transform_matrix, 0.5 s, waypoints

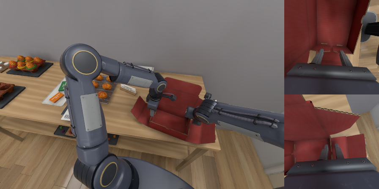R 453 -101 968, 44 0 -90, 0 -100 0, 22. L 434 115 944, 1 -1 -100, -100 0 -1, 54. Base. Camera 44 30 1528, 61 25 -75, 38 -93 0
right matrix: 0.899 -0.004 0.438 0.453 -0.005 -1.000 0.002 -0.101 0.438 -0.004 -0.899 0.968; gripper: 0.022
left matrix: -0.002 -1.000 0.006 0.434 -1.000 0.002 -0.005 0.115 0.005 -0.006 -1.000 0.944; gripper: 0.054
base: 0.000 0.000 0.000

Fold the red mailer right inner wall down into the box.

right matrix: 0.996 -0.004 0.089 0.432 -0.005 -1.000 0.017 -0.125 0.089 -0.017 -0.996 0.998
left matrix: -0.002 -1.000 0.003 0.434 -1.000 0.002 -0.005 0.115 0.005 -0.003 -1.000 0.941
